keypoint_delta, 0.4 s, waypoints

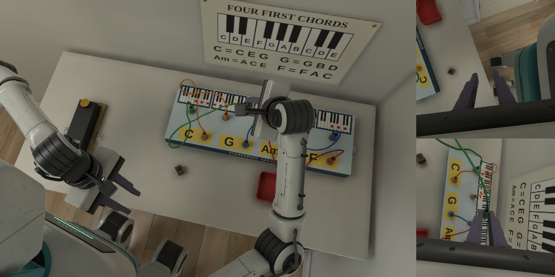R 85 774 363, -22 84 49, 24 -44 86, 14. L -216 772 113, 25 95 -17, -42 -6 -91, 36. Base. Camera 994, -3 94 33, 100 3 0

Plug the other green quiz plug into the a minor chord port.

R599543438462467530473489501 L500500500500500500500500500 B500500500
